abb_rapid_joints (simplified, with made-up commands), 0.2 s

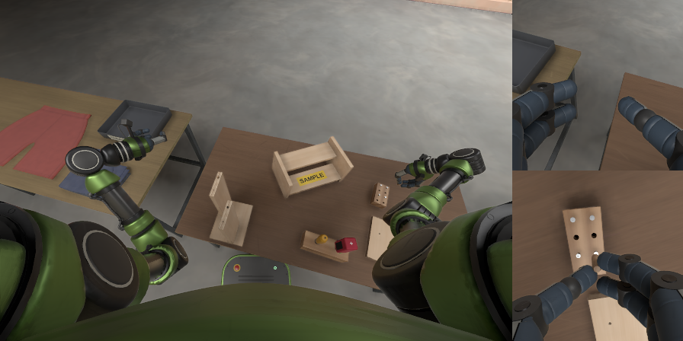R joints 54 38 57 35 -108 69, 470 -664 169, 1 -7 -100, -46 -89 6, 0, tips 0 -9 145, 12 8 147, -12 6 146. L joints 39 6 127 69 -101 64, 549 370 406, 86 0 -51, 0 -100 0, 36, tips 0 27 145, 12 -26 147, -12 -26 147. Torso joints 739. Base. Head 0 60. Camera 100 -1 927, 50 0 -87, 0 -100 0
T_ROB_R: MoveAbsJ [54.2,37.8,56.6,35.2,-107.8,69.4], v10, fine, tool0;
T_ROB_R: g_MoveTo 0.0;
T_ROB_R: Set_thumb [0.0,-9.1,145.3];
T_ROB_R: Set_index [11.5,8.4,147.0];
T_ROB_R: Set_middle [-11.5,5.8,145.6];
T_ROB_L: MoveAbsJ [38.8,6.3,127.3,68.7,-101.1,63.9], v10, fine, tool0;
T_ROB_L: g_MoveTo 35.7;
T_ROB_L: Set_thumb [0.0,26.8,145.3];
T_ROB_L: Set_index [11.5,-26.0,146.9];
T_ROB_L: Set_middle [-11.5,-25.9,146.6];
Set_torso [738.5];
Set_base [0.0,0.0,0.0];
Set_head [0.0,60.2];

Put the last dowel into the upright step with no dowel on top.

T_ROB_R: MoveAbsJ [54.2,37.8,57.2,35.3,-108.3,69.8], v150, fine, tool0;
T_ROB_R: Set_thumb [0.0,-6.3,143.9];
T_ROB_R: Set_index [11.5,3.9,145.2];
T_ROB_R: Set_middle [-11.5,5.6,145.5];
T_ROB_L: MoveAbsJ [38.8,6.6,127.5,68.8,-101.2,64.4], v150, fine, tool0;
T_ROB_L: g_MoveTo 35.8;
T_ROB_L: Set_thumb [0.0,27.1,145.3];
T_ROB_L: Set_index [11.5,-25.9,147.0];
T_ROB_L: Set_middle [-11.5,-26.1,146.1];
Set_torso [763.9];
Set_head [-0.1,60.2];
